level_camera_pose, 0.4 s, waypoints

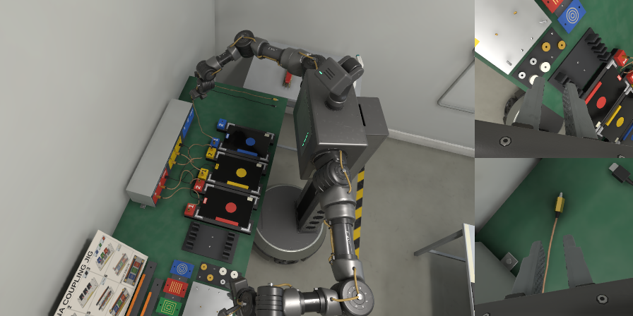R -169 1391 1232, -32 88 35, 77 3 64, 22. L 32 1190 170, -35 88 33, -23 -42 88, 22. Base. Camera 1475, 4 86 51, 100 -5 0
R458848558468588535577503564022 L508798292465588533477458588022 B500500500

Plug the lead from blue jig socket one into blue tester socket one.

R450855571483582554595500530022
